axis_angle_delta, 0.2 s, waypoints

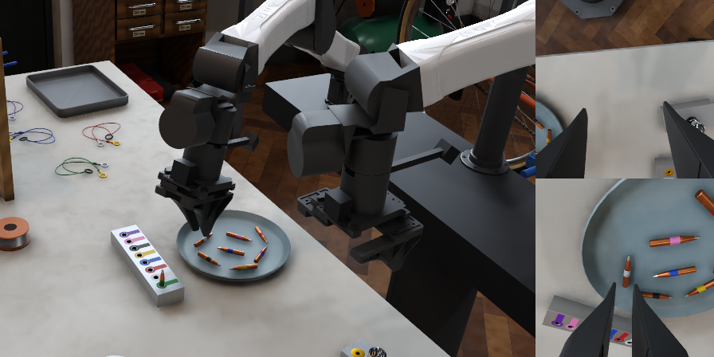R 517 -30 33, 26 12 -96, -41 91 0, 17. L 382 197 113, -6 -2 -100, -7 100 -1, 75. Camera 973 768 686, -49 -70 -52, -85 52 11

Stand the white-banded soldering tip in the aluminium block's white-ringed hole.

right position: 0.0 0.2 -0.6; rotation: 0.85 0.03 0.52 0.6; gripper: 1.7
